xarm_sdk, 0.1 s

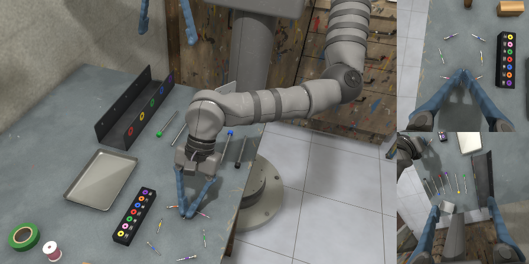R 399 -116 311, 0 0 -100, 2 -100 0, 124. L 666 64 16, 44 0 -90, 1 -100 0, 0. Camera 1042 263 686, -66 -30 -69, -42 91 0
right.set_servo_cartesian([399.5, -115.6, 311.5, -180.0, 0.0, 1.1])
right.set_gripper_position(850)
left.set_servo_cartesian([666.2, 64.5, 15.7, 179.9, -25.9, 0.7])
left.set_gripper_position(0)

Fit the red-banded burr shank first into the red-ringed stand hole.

right.set_servo_cartesian([399.6, -115.3, 311.4, -180.0, 0.0, 1.1])
left.set_servo_cartesian([638.8, 62.3, 7.8, 180.0, -24.9, 0.7])
left.set_gripper_position(3)
